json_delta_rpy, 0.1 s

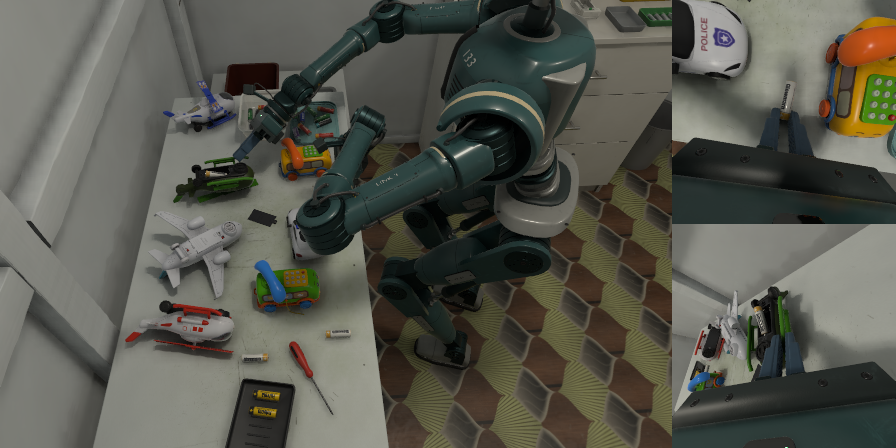R 590 197 826, 45 74 -50, 56 -67 -49, 6. L 361 164 770, 34 15 -93, 41 -91 0, 13. Base. Camera 77 891 1614, 22 -58 -79, -93 -36 0

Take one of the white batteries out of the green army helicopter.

{"right": {"grip": 0.00}, "left": {"grip": 0.09}}
